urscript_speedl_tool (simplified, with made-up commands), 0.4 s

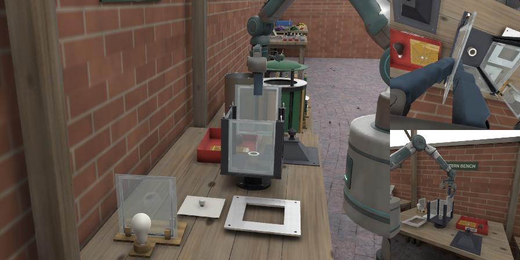R 241 344 1641, 0 100 0, -23 0 -97, 3. Base. Camera 684, 0 29 96, 100 1 0

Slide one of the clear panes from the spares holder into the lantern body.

speedl(in_tool([-0.001, 0.000, 0.155, 0.00, 0.00, 0.00]), a=5)
rq_move(255)
set_base([0.000, 0.000, 0.000])
